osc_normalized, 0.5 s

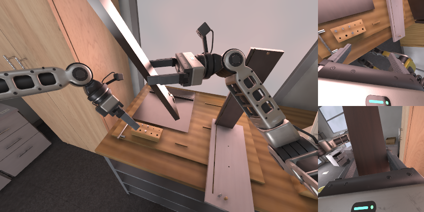R 431 -20 394, 2 100 -6, 100 -2 -1, 87. L 433 67 207, -11 -56 -82, -82 -41 39, 110. Base. Camera 124 -8 540, 75 -8 -66, -10 -99 0

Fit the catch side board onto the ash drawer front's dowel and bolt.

[-0.058, 0.022, -0.167, 0.086, -0.027, 0.032, -0.20, -0.031, -0.117, 0.071, -0.426, -0.209, -0.258, -1.00, 0.000, 0.000, 0.000]
